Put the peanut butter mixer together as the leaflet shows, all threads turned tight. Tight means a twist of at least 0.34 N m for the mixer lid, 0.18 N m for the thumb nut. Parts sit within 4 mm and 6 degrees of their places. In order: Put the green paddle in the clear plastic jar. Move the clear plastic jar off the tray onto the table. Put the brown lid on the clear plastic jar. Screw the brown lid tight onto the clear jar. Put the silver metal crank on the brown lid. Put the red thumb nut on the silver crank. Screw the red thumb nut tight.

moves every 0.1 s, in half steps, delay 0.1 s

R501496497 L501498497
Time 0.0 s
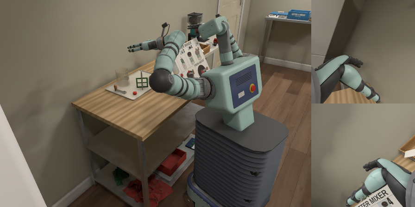C532 R562607660420487441440519577081t513490603i518589604m503590605e648670650 L474596539437527573575495566081t513510603i518411604m503411605e501604456

E496510
E485534
R502498499 E473562
E466579
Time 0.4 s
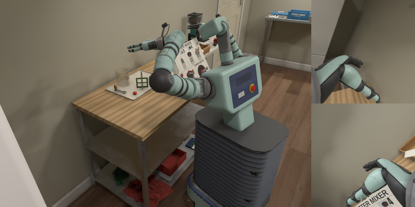C532 R562607660420487441440519577081t513490603i518589604m503590605e648670650 L473596539437527573575495567081t513510603i518411604m503411605e501604456

E469573
E480548
hold
hold
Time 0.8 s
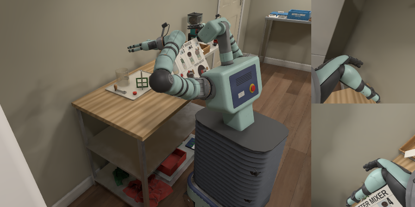C532 R562607660420487441440519577081t513490603i518589604m503590605e648670650 L473596539437527573575495566081t513510603i518411604m503411605e501604456

hold
hold
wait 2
R503494497 L502496496
R503486495e513482497 L503486495e516482494
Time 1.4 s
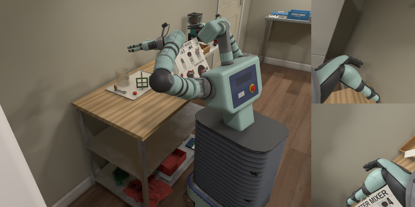C532 R562606660420487441440519577081t513490603i518589604m503590605e648670650 L474596539437527573575495566081t513510603i518411604m503411605e501605456

R505472493501500502500e528460493 L505474493501500502500e533458486
R506458492e531442487 L508460491e537438482
R506450495e528432487 L506452492e535428486
R503444497e524426488 L503446495e534424490
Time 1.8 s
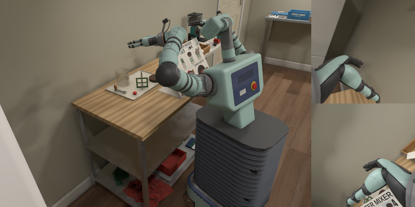C532 R563598659420487441439518577081t513490603i518589604m503590605e654658648 L475588538436526573574495567081t513510603i518411604m503411605e509593452

R500448500e518432488 L500448497e528428493
R500452500e514438489 L499452498e522432495
R499460498e511446488 L500460500e515438496
R499462498e510450487 L502460499e513440497
